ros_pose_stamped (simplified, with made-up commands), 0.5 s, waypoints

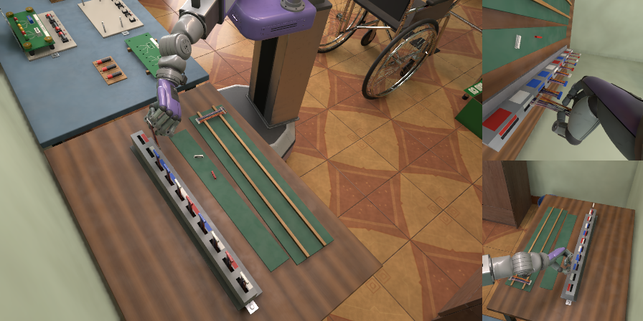R 580 519 930, 80 18 -57, -23 97 -1, 0, tips 18 33 105, 18 61 104, 7 34 81, -9 30 74, -18 31 66. Base. Camera 649 1097 1593, -30 -50 -81, -90 43 7
pose: {position: {x: 0.5799, y: 0.5189, z: 0.9297}, orientation: {x: -0.106, y: 0.879, z: 0.049, w: 0.463}}
gripper: {position: 0.0000}
thumb: {thumb_x: 0.0177, thumb_y: 0.0331, thumb_z: 0.1045}
index: {index_x: 0.0184, index_y: 0.0610, index_z: 0.1044}
middle: {middle_x: 0.0066, middle_y: 0.0340, middle_z: 0.0812}
ring: {ring_x: -0.0087, ring_y: 0.0303, ring_z: 0.0738}
little: {little_x: -0.0178, little_y: 0.0314, little_z: 0.0660}
base: {forward: 0.0000, left: 0.0000, turn_left: 0.000}

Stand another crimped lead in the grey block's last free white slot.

pose: {position: {x: 0.6006, y: 0.5218, z: 0.9238}, orientation: {x: -0.104, y: 0.842, z: 0.061, w: 0.526}}
gripper: {position: 0.0008}
thumb: {thumb_x: 0.0174, thumb_y: 0.0328, thumb_z: 0.1038}
index: {index_x: 0.0185, index_y: 0.0592, index_z: 0.1034}
middle: {middle_x: 0.0065, middle_y: 0.0340, middle_z: 0.0811}
ring: {ring_x: -0.0088, ring_y: 0.0302, ring_z: 0.0728}
little: {little_x: -0.0169, little_y: 0.0316, little_z: 0.0663}
base: {forward: 0.0000, left: -0.0001, turn_left: 0.000}
